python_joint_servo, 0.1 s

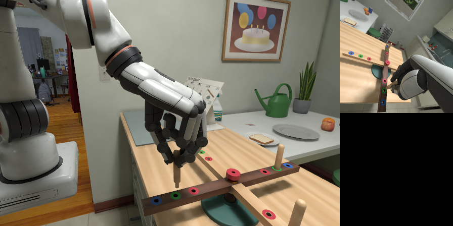R joints 58 -8 120 22 42 -63, 401 -376 180, 4 -3 -100, 89 -46 5, 2, tips 21 53 176, 34 79 178, 8 74 177, -15 61 79, -31 59 72. Torso joints 471. Base. Camera 247 -666 367, 42 86 -28, 90 -43 1
arm.servo_j([1.013, -0.136, 2.102, 0.379, 0.736, -1.095])
arm.gripper.move(0.002)
arm.move_thumb(0.021, 0.053, 0.176)
arm.move_index(0.034, 0.079, 0.178)
arm.move_middle(0.008, 0.074, 0.177)
arm.move_ring(-0.015, 0.061, 0.079)
arm.move_little(-0.031, 0.059, 0.072)
torso.move(0.471)
base.move(0.000, 0.000, 0.000)

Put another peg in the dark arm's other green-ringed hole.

arm.servo_j([1.005, -0.104, 2.089, 0.341, 0.740, -1.065])
arm.gripper.move(0.000)
arm.move_thumb(0.023, 0.061, 0.174)
arm.move_index(0.032, 0.070, 0.175)
arm.move_middle(0.009, 0.074, 0.177)
